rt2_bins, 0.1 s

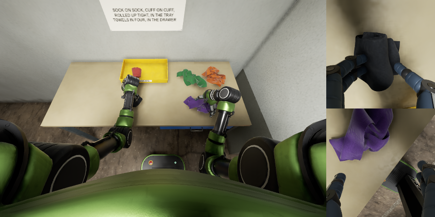R 466 -275 973, 0 0 -100, -79 -61 0, 126, tips 0 -75 145, 12 74 147, -12 74 146. L 601 245 866, -3 -6 -100, 42 90 -6, 48, tips 0 34 146, 12 -32 147, -12 -32 147. Base. Head 0 63. Camera 97 -1 1674, 45 0 -89, 0 -100 0

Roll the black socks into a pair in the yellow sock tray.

0 128 128 128 128 128 128 0 128 128 128 128 128 128 128 128 128 128 128 130 122 132 128 62 128 135 128 128 122 128 128 124 128 128 128 128 128 128
